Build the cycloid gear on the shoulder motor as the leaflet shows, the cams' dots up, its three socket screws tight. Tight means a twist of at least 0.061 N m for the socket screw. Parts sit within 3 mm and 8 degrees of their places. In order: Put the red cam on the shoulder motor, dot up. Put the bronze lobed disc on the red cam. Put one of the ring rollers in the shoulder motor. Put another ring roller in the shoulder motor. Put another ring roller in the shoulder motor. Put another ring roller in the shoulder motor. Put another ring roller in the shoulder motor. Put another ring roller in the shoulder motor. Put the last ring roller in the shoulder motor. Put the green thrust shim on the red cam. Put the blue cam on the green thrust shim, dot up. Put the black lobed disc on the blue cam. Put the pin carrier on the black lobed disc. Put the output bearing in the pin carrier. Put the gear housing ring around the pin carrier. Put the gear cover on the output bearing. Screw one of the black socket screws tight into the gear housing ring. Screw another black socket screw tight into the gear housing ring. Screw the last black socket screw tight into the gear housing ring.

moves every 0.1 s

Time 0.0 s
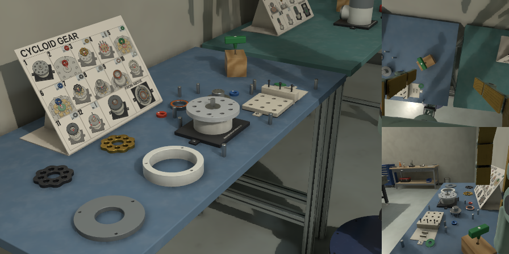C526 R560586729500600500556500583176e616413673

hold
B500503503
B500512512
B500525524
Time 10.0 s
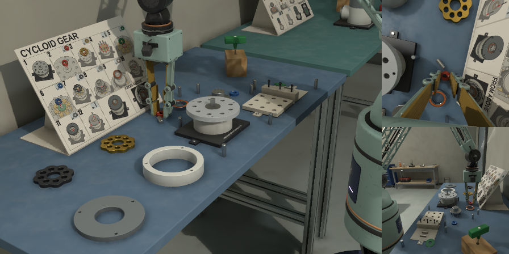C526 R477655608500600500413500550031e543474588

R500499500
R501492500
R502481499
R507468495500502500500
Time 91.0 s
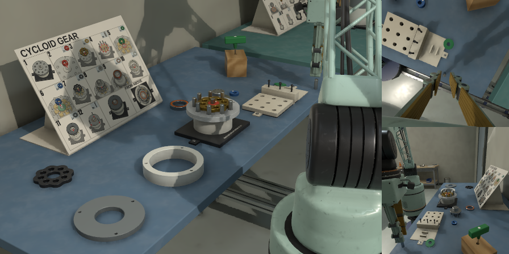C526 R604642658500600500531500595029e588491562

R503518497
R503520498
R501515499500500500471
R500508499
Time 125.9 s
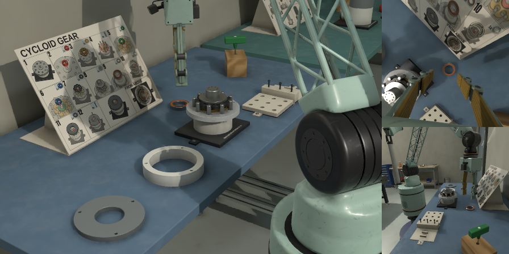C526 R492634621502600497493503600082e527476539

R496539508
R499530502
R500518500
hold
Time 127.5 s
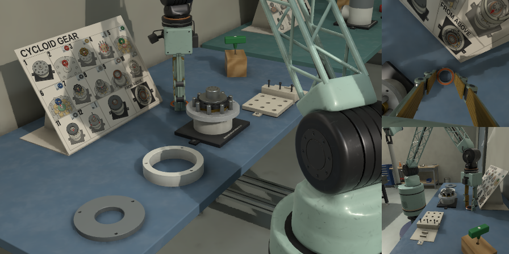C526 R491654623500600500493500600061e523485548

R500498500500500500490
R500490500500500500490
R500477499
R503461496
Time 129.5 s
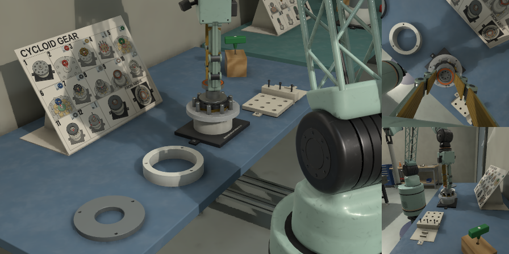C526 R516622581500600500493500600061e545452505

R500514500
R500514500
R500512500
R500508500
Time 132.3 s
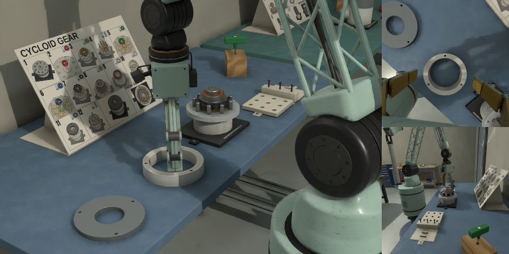C526 R490648526501600501492499600172e520454493

hold
hold
hold
hold
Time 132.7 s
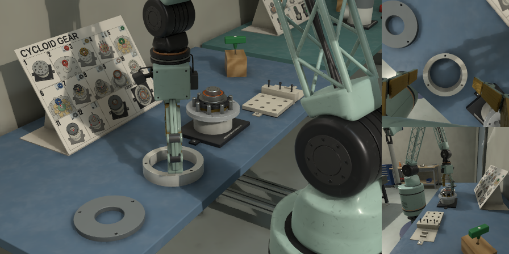C526 R490649526500600500492500600172e520455494

R499509500
R498517499
R498519500
R500513499500500500460
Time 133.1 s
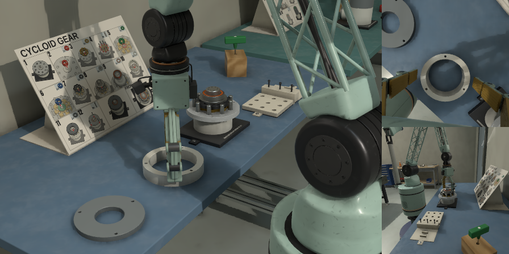C526 R489655526500600500492500600172e515458499

R500507500500500500460
R500502500500500500460
R501499500500500500460
R500500500500500500460
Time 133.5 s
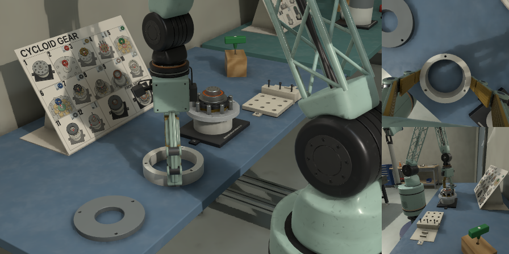C526 R489656526500600500492500600149e514459500

R500500500500500500490
R500498500500500500490
R500490500500500500490
R501479502
R504464508500502500500
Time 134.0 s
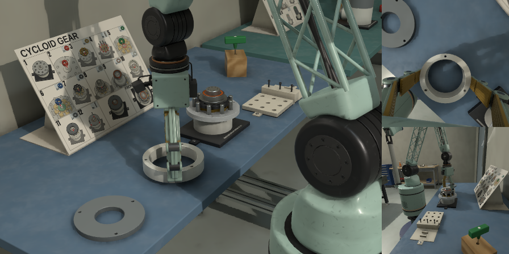C526 R489652526500600500492500600149e517457497

R508453516500504500500
R514452529500511500500
R518459541501519500500
R522467548501522499500
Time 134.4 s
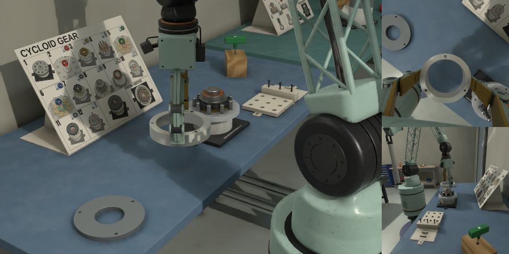C526 R495633538499600499509501600149e534449488

R524470550501521498500
R524471552502520498500
R524471552502520498500
R525472552502521498500
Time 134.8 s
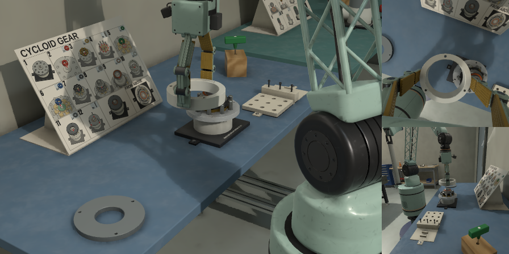C526 R505620559499600498540502592149e543448491

R524476551502521498500
R521492546502519498500
R517510538502515498500
R510526523503509498500
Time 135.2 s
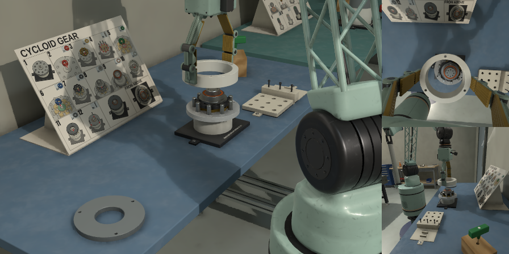C526 R514617579499600498564502577149e546451501

R505533509503503499500
R501528502
R500518500
R499507500
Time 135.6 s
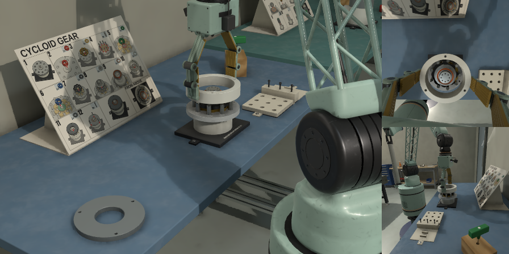C526 R515629581500600500566500575149e543455509

R500501500
hold
hold
R500505500
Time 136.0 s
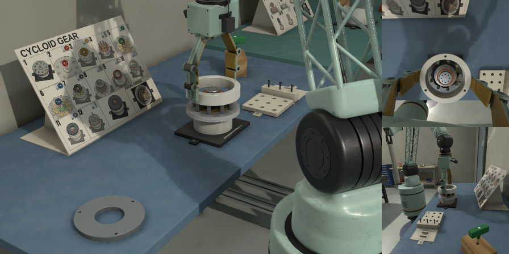C526 R515629581500600500566500575149e543455510

R500511500
R499514501
R500513500
R500511500
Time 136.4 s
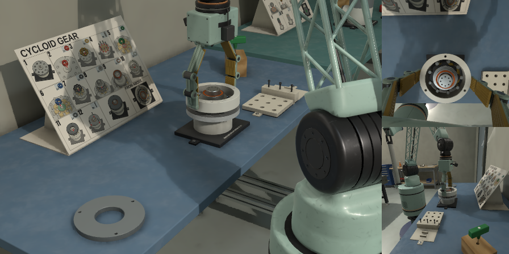C526 R515635582500600500566500575149e541457514

R500508499
R500504499
hold
hold
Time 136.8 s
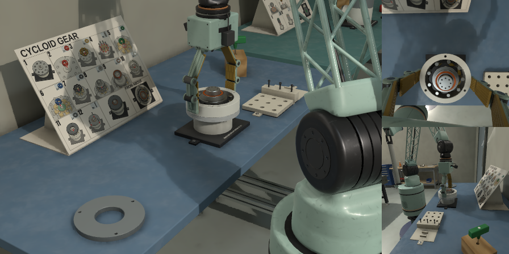C526 R515638581500600500566500575149e541458516

hold
R500498500500500500500
hold
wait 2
R500500500500500500512
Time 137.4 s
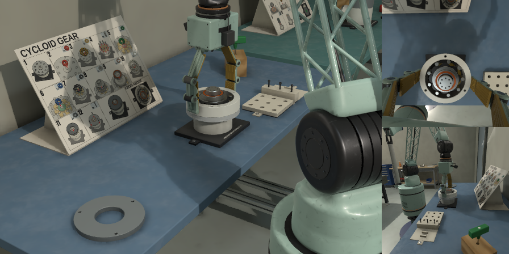C526 R515638581500600500566500575149e541458516

hold
hold
hold
hold
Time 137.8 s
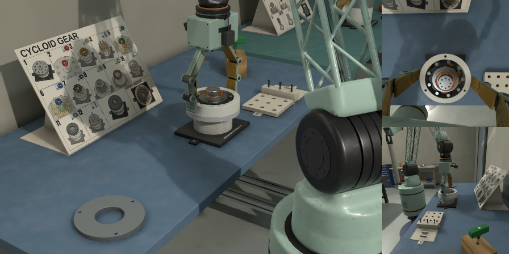C526 R515638581500600500566500575161e541458516

R500493500
R500483500500500500507
R497469494
R492459485
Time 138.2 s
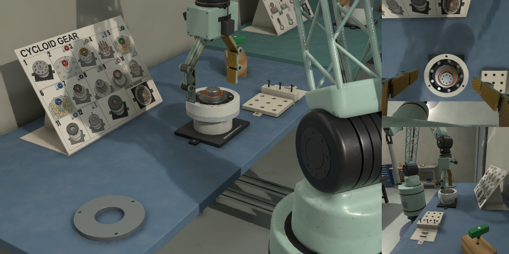C526 R514628580500600500566500575168e543455510

R483468469
R475489455
R471506447
R471511445
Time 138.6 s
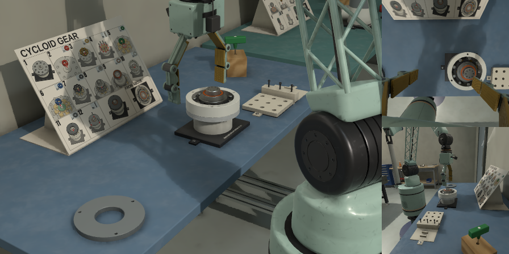C526 R504624560501600502566498575168e541449494

R470514446
R470514445
R471514444
R471515445
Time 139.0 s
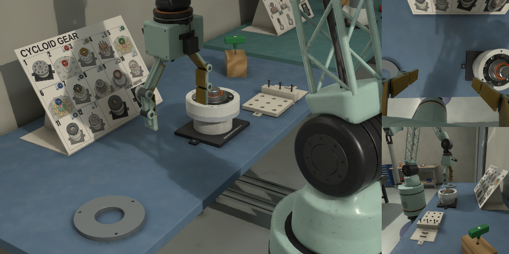C526 R491630536501600503566497575168e534448485

R471515446
R472514447
R473513448
R473513449
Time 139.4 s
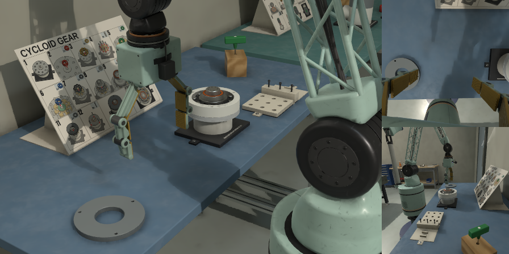C526 R479636514502600503566497575168e525448477

R473513449
R474514450
R474514450
R474514450
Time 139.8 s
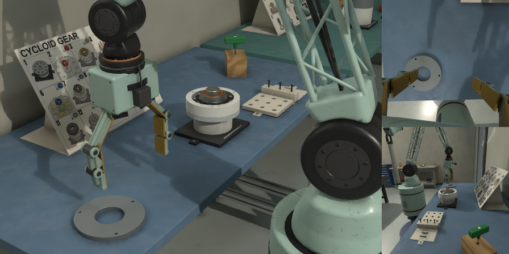C526 R467642492501600503566497575168e514450470

R475516453
R480520461
R486523473
R493520485
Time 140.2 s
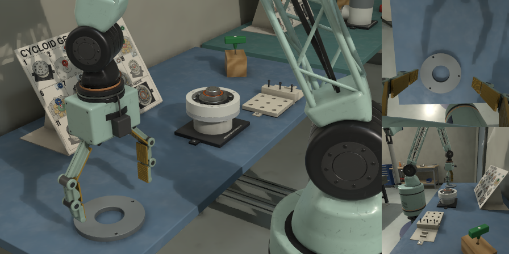C526 R459650477501600503566497575168e501455463

R497515494
R500508498
hold
R500500499
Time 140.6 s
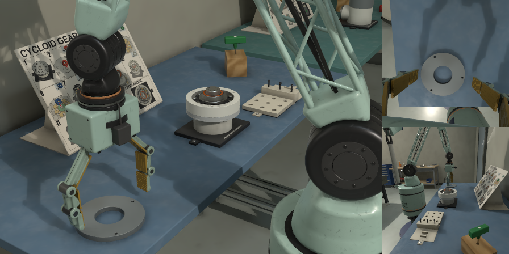C526 R459653477500600500566500575168e496457465

hold
R499502499
R496506497
R494511496
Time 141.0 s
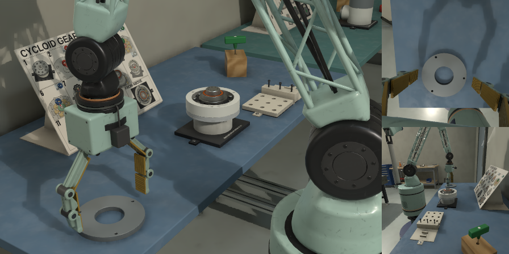C526 R458655476500600500566500575168e495458465

R496512497
R499510499500500500460
R500505500500500500460
R500501501500500500460
